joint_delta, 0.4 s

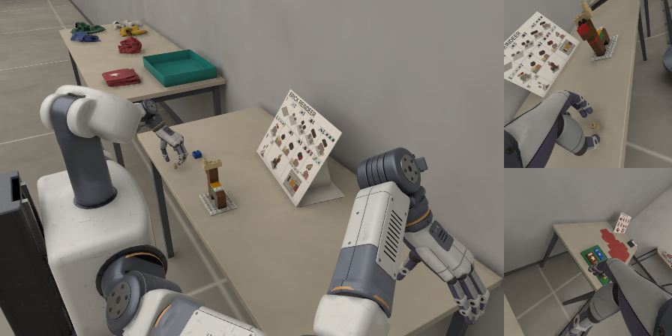R joints 134 65 -109 103 -106 111 -90, 498 -439 328, 0 0 -100, 42 -91 0, 96, tips 15 -12 123, 21 106 124, 4 106 125, -13 107 122, -28 104 102. L joints 45 89 -61 55 137 -75 -93, 392 673 40, 0 0 -100, -67 74 0, 42, tips 15 -18 124, 24 -75 125, 6 -75 125, -10 -40 66, -21 -39 59. Torso joints 596. Base. Camera 25 -700 853, 39 75 -53, 88 -48 -2

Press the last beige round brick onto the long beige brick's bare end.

R500499500500500500500500 L493496495497507508492481t500489500i500511500m500511500r500500499l500500500
